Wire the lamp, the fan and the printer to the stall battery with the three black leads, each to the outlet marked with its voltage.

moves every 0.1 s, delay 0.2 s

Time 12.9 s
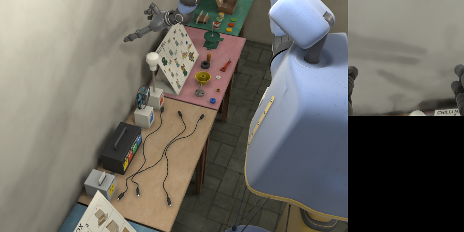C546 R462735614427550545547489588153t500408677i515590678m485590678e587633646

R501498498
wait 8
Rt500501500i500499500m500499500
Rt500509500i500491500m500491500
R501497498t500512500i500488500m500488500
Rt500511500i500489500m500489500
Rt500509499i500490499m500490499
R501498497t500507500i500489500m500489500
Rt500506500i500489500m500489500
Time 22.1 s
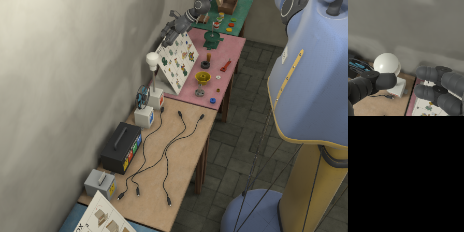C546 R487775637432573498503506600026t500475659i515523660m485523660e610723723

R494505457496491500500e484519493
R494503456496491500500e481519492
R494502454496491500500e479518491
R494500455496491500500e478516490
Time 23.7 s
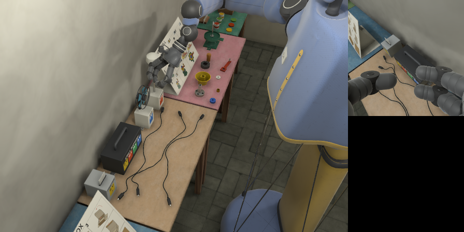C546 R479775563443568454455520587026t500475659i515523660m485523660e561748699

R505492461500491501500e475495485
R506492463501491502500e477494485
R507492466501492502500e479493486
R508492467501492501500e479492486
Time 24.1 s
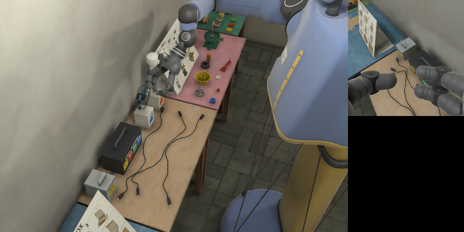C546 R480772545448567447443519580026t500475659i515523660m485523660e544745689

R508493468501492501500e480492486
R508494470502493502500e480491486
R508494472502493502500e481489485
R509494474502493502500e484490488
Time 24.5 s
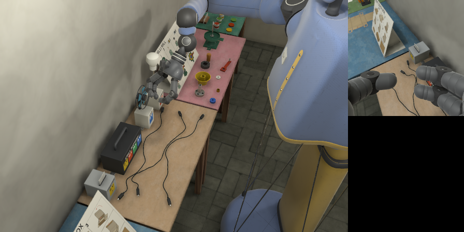C546 R483770532453567443434517574026t500475659i515523660m485523660e536742683

R509495476502494502500e485490488
R509496478502494501500e486489488
R508496479502495501500e486489488
R507495480502495501500e487491489
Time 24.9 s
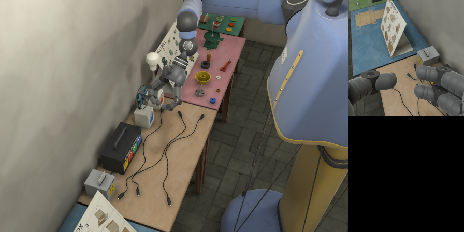C546 R487768520457568440427512567026t500475659i515523660m485523660e525736674

R508497482503495501500e488492490
R507497484502495502500e492491492
R507497486502496502500e493492494
R507497488502496501500e494493494
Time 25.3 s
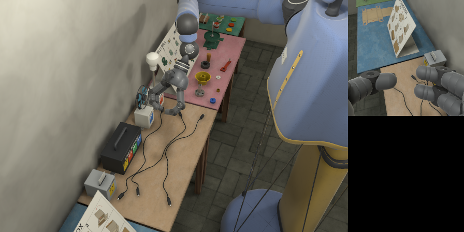C546 R489767512460569440421508561026t500475659i515523660m485523660e518731668

R507498488502496501500e494493495
R506499489502497501500e494493495
R505498490502498501500e494494496
R504498492501498501500e498496497
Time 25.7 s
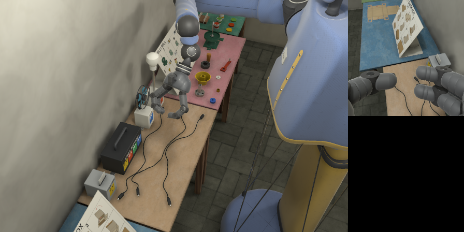C546 R491766508462570439418505557026t500475659i515523660m485523660e515728664

R504498493501498500500e499497499
R504499495501498500500e500498500
R503499496
R502499497
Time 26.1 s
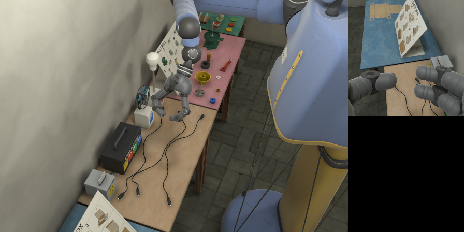C546 R493766505463570439417503555026t500475659i515523660m485523660e512726661

hold
R502499498
hold
hold
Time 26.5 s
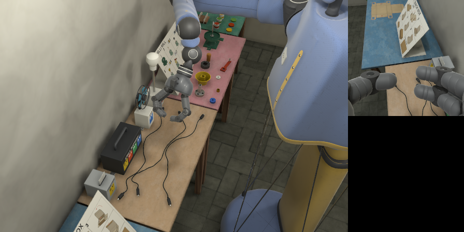C546 R493766504463571439416503554026t500475659i515523660m485523660e511725660

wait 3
R502498498
hold
R502498498
hold
hold
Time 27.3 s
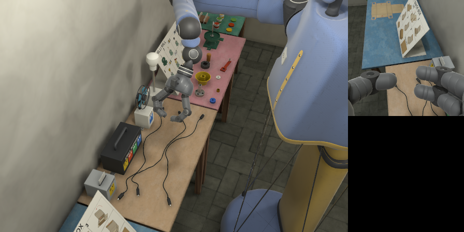C546 R494766504463571439416503554026t500475659i515523660m485523660e511725660

R502500501501502501500
R502502503501505501500
R503505507500510500500
R504507511500514500500
R505508514500517500500e492477494
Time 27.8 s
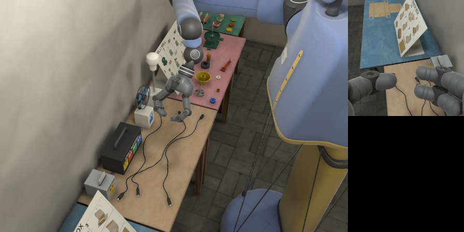C546 R494767505460571442419502559026t500475659i515523660m485523660e510724659

R505509515501519500500e484460486
R504509515501519500500e482451478
R504509514501519500500e478445468
R504509514501519500500e475438455
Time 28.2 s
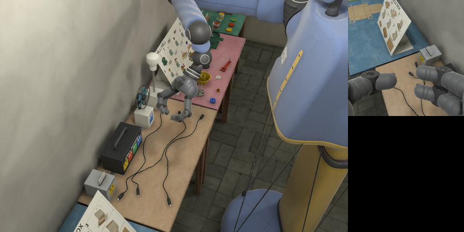C546 R495770512448570451433503575026t500475659i515523660m485523660e506715655

R504508514502519500500e477434444
R504507512502517500500e482427440
R503506510502514500500e490425438
R503505510502513500500e496429436
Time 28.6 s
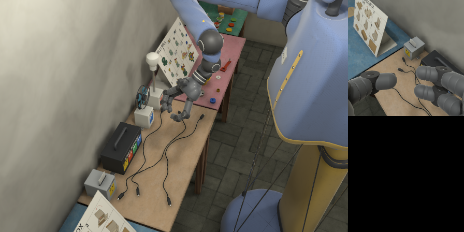C546 R496775519436570468458503591026t500475659i515523660m485523660e495682630

R503505511502514499500e501436433
R503507511502516499500e504444427
R502508511502517499500e508453425
R501509512501518500500e511462426
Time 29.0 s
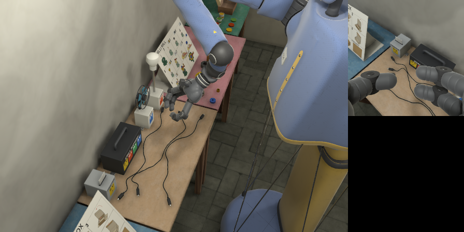C546 R496777524432570479474503597026t500475659i515523660m485523660e494660608

R500510513501519500500e513469432
R499511512502520499500e515477439
R496511510502520499500e515482446
R493513507501519500500e513488454
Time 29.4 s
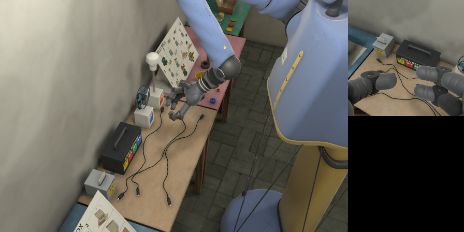C546 R496782531429570499502503600026t500475659i515523660m485523660e500641569

R491513504501517500500e513491461
R491512501501515499500e512493469
R492509500500512499500e510492478
R495505500500508500500e503498490
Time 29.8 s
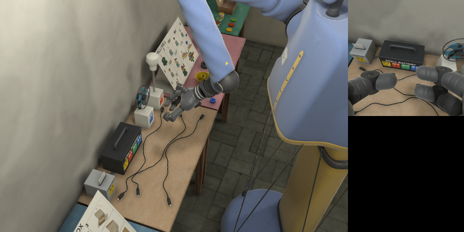C546 R492787535430570517526503597026t500475659i515523660m485523660e505637554

R498502500500504500500e499503500
R500501500
hold
hold
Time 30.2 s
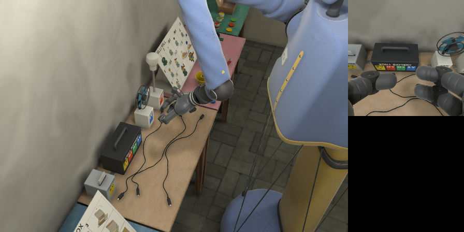C546 R489790535433570525538502593026t500475659i515523660m485523660e508636547

hold
R502500498
R502503498e498505503
R501509499e498511503
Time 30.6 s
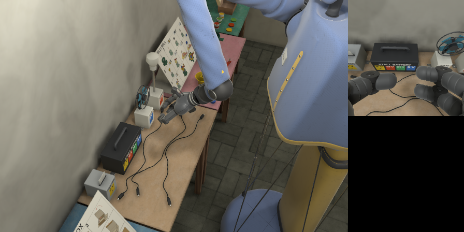C546 R489791535434570525538502593026t500475659i515523660m485523660e507636547

R501515499e499516504
R501519499e499521504
R501523499e498525503
R501526499e496528501
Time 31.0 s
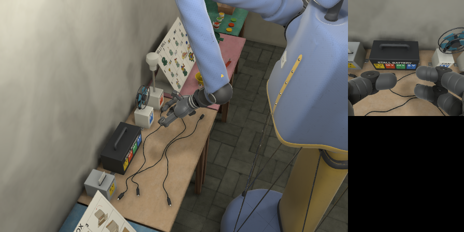C546 R489797535434570525538502593026t500475659i515523660m485523660e507643547

R501525499e497527501
R501522499e498524502
R501520499e499522503
R502520499e499522503
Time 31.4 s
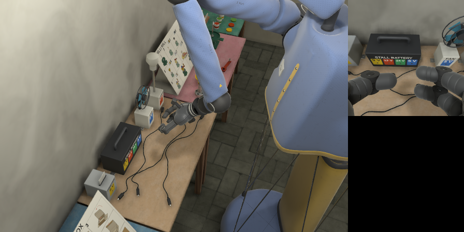C546 R489807535434570525538502593026t500475659i515523660m485523660e507651546

R502521499e499523504
R501522499e498525503
R500522499e498524503
R501521499e498523503
